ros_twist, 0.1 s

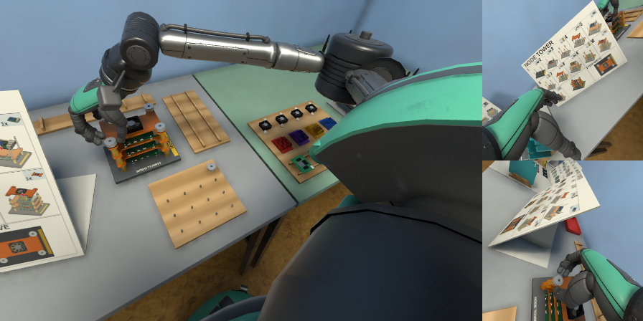R 506 -126 126, 1 0 -100, 71 70 1, 25, tips 14 27 124, 24 67 125, 6 66 124, -10 42 57, -22 41 52. L 383 371 213, 0 0 -100, -88 48 0, 96, tips 15 12 123, 21 -106 124, 4 -106 125, -13 -107 122, -28 -104 102. Base. Head -46 46. Camera 112 -58 483, 38 -50 -78, -71 -70 9

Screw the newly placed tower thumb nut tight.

right_twist: {linear: {x: 0.001, y: 0.003, z: -0.010}, angular: {x: 0.00, y: 0.01, z: 1.80}}
right_gripper: {position: 0.027}
right_thumb: {thumb_x: 0.010, thumb_y: -0.010, thumb_z: 0.010}
right_index: {index_x: 0.000, index_y: 0.011, index_z: 0.010}
right_middle: {middle_x: 0.000, middle_y: 0.000, middle_z: 0.000}
right_ring: {ring_x: 0.001, ring_y: 0.003, ring_z: 0.014}
right_little: {little_x: 0.000, little_y: 0.000, little_z: 0.000}
left_twist: {linear: {x: 0.000, y: 0.000, z: 0.000}, angular: {x: 0.00, y: 0.00, z: 0.00}}
left_gripper: {position: 0.096}
left_thumb: {thumb_x: 0.000, thumb_y: 0.000, thumb_z: 0.000}
left_index: {index_x: 0.000, index_y: 0.000, index_z: 0.000}
left_middle: {middle_x: 0.000, middle_y: 0.000, middle_z: 0.000}
left_ring: {ring_x: 0.000, ring_y: 0.000, ring_z: 0.000}
left_little: {little_x: 0.000, little_y: 0.000, little_z: 0.000}
cmd_vel: {linear: {x: 0.000, y: 0.000}, angular: {z: 0.00}}
head: {pan: 0.00, tilt: 0.00}
